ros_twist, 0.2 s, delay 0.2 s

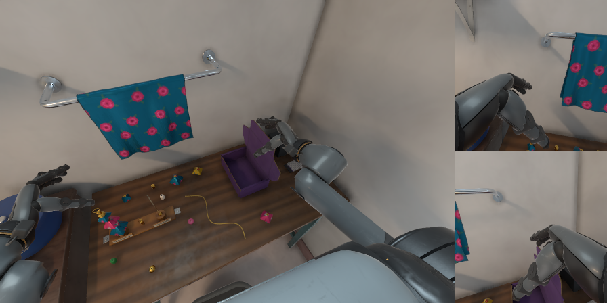R 494 -268 1075, 57 53 -62, 81 -49 33, 96, tips 17 -13 122, 29 106 123, 6 107 125, -18 107 121. L 490 268 1074, 56 -54 -63, -82 -48 -32, 96, tips 17 13 122, 29 -106 123, 6 -107 125, -18 -107 121. Base. Camera 127 -26 1492, 62 -22 -75, -33 -94 0

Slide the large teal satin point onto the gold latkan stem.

right_twist: {linear: {x: 0.001, y: -0.004, z: -0.001}, angular: {x: 0.00, y: 0.00, z: 0.00}}
right_gripper: {position: 0.096}
right_thumb: {thumb_x: 0.000, thumb_y: 0.000, thumb_z: 0.000}
right_index: {index_x: 0.000, index_y: 0.000, index_z: 0.000}
right_middle: {middle_x: 0.000, middle_y: 0.000, middle_z: 0.000}
right_ring: {ring_x: 0.000, ring_y: 0.000, ring_z: 0.000}
left_twist: {linear: {x: 0.002, y: -0.004, z: 0.001}, angular: {x: 0.00, y: 0.00, z: 0.00}}
left_gripper: {position: 0.096}
left_thumb: {thumb_x: 0.000, thumb_y: 0.000, thumb_z: 0.000}
left_index: {index_x: 0.000, index_y: 0.000, index_z: 0.000}
left_middle: {middle_x: 0.000, middle_y: 0.000, middle_z: 0.000}
left_ring: {ring_x: 0.000, ring_y: 0.000, ring_z: 0.000}
cmd_vel: {linear: {x: 0.036, y: 0.000}, angular: {z: 0.06}}
